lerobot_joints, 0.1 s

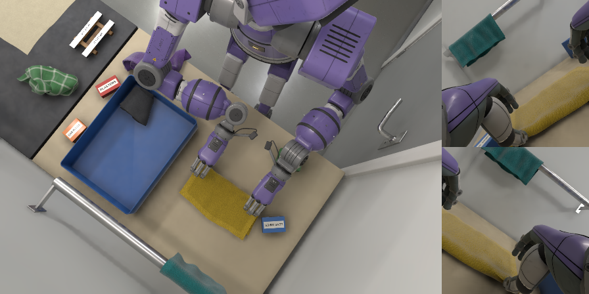R joints 56 17 -93 108 -32 -102 96, 418 12 42, 51 -9 -86, 85 -14 51, 43, tips 15 18 124, 21 75 125, 4 75 125, -12 75 122. L joints 1 25 -7 119 7 -29 16, 449 197 43, 51 -9 -86, -85 14 -51, 44, tips 15 -17 124, 20 -76 125, 4 -75 125, -12 -72 121. Torso joints 482. Base. Camera 498 108 1302, -13 -7 -99, -44 90 0
{"right_j1.pos": 56.0, "right_j2.pos": 17.4, "right_j3.pos": -93.3, "right_j4.pos": 108.4, "right_j5.pos": -31.7, "right_j6.pos": -101.6, "right_j7.pos": 95.7, "right_grip.pos": 44, "right_thumb_x.pos": 15.1, "right_thumb_y.pos": 17.6, "right_thumb_z.pos": 124.1, "right_index_x.pos": 21.0, "right_index_y.pos": 75.4, "right_index_z.pos": 124.7, "right_middle_x.pos": 3.8, "right_middle_y.pos": 74.8, "right_middle_z.pos": 124.9, "right_ring_x.pos": -12.4, "right_ring_y.pos": 74.7, "right_ring_z.pos": 121.8, "left_j1.pos": 1.3, "left_j2.pos": 24.7, "left_j3.pos": -6.7, "left_j4.pos": 119.1, "left_j5.pos": 6.6, "left_j6.pos": -29.3, "left_j7.pos": 15.7, "left_grip.pos": 46, "left_thumb_x.pos": 15.5, "left_thumb_y.pos": -16.6, "left_thumb_z.pos": 124.3, "left_index_x.pos": 20.2, "left_index_y.pos": -76.3, "left_index_z.pos": 125.0, "left_middle_x.pos": 4.3, "left_middle_y.pos": -75.0, "left_middle_z.pos": 124.8, "left_ring_x.pos": -12.2, "left_ring_y.pos": -72.4, "left_ring_z.pos": 121.3, "t1.pos": 481.8, "forward.pos": 0.0, "left.pos": 0.0, "turn_left.pos": 0.0}

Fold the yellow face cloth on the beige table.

{"right_j1.pos": 56.0, "right_j2.pos": 17.3, "right_j3.pos": -93.2, "right_j4.pos": 108.4, "right_j5.pos": -31.6, "right_j6.pos": -101.7, "right_j7.pos": 95.6, "right_grip.pos": 42, "right_thumb_x.pos": 15.2, "right_thumb_y.pos": 19.3, "right_thumb_z.pos": 124.2, "right_index_x.pos": 21.4, "right_index_y.pos": 74.1, "right_index_z.pos": 125.2, "right_middle_x.pos": 3.8, "right_middle_y.pos": 74.5, "right_middle_z.pos": 124.9, "right_ring_x.pos": -12.4, "right_ring_y.pos": 75.0, "right_ring_z.pos": 121.9, "left_j1.pos": 1.3, "left_j2.pos": 24.8, "left_j3.pos": -6.7, "left_j4.pos": 119.1, "left_j5.pos": 6.6, "left_j6.pos": -29.4, "left_j7.pos": 15.7, "left_grip.pos": 42, "left_thumb_x.pos": 15.0, "left_thumb_y.pos": -18.9, "left_thumb_z.pos": 124.5, "left_index_x.pos": 21.1, "left_index_y.pos": -74.2, "left_index_z.pos": 125.5, "left_middle_x.pos": 4.1, "left_middle_y.pos": -74.9, "left_middle_z.pos": 125.0, "left_ring_x.pos": -12.3, "left_ring_y.pos": -74.5, "left_ring_z.pos": 121.2, "t1.pos": 481.8, "forward.pos": -0.1, "left.pos": -0.1, "turn_left.pos": 0.0}
